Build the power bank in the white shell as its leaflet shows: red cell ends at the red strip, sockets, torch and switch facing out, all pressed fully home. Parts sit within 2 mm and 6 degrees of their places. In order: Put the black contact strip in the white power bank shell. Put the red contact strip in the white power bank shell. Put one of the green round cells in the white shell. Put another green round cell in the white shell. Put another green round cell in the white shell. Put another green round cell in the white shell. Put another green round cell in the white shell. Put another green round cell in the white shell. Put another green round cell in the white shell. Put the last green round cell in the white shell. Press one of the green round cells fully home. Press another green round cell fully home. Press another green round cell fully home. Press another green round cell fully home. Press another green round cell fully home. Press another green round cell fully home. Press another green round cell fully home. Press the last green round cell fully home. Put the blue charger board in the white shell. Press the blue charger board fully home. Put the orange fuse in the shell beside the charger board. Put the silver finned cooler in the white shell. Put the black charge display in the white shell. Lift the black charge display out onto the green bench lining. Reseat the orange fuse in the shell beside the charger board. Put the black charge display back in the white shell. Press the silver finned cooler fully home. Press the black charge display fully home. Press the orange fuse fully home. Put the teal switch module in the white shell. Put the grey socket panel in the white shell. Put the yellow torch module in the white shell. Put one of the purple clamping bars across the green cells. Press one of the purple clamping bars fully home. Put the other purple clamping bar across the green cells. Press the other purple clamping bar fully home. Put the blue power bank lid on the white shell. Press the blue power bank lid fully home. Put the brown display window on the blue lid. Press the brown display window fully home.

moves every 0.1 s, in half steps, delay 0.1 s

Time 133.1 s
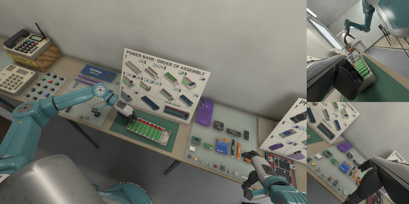C559 R593654269500600500533500594096t515488623i521606624m504606625e587653192 L478683330528594479413534536000t521456580i517453624m506457575e384642317

L511488496
L522494490
L527502487i500499500
L520512491
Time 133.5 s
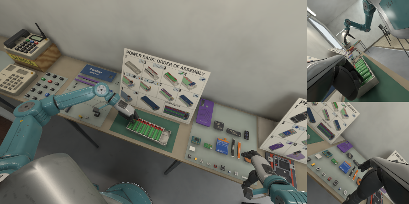C559 R593654269500600500533500594096t515488623i521606624m504606625e587653192 L482681328527594479413533536000t521456580i518455624m506457575e387642318

L507520496
L500522500i500499500
L498528501
L498530501
